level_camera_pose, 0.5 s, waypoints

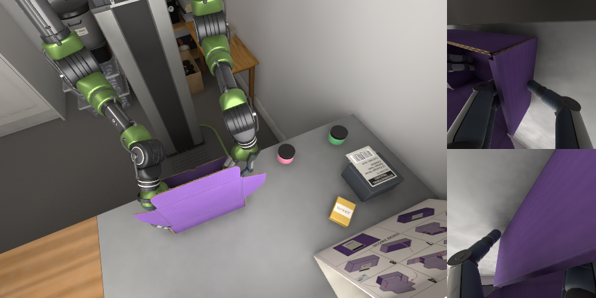R -217 730 244, 35 91 -22, 58 -3 81, 68, tips 0 -43 145, 12 42 146, -12 42 146. L -27 715 361, -40 84 -37, 84 50 22, 9, tips 0 17 142, 12 -9 147, -12 -9 148. Base. Camera 753, -7 83 56, 100 8 0
R446682311535591478558497581068t500500500i500500500m500500500 L493679340460584463584550522009t500500500i500500500m500500500 B500500500

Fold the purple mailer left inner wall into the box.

R445684311534591478558498581069i500501502 L494664340454581463581555520034t500512502i500488500m500487499
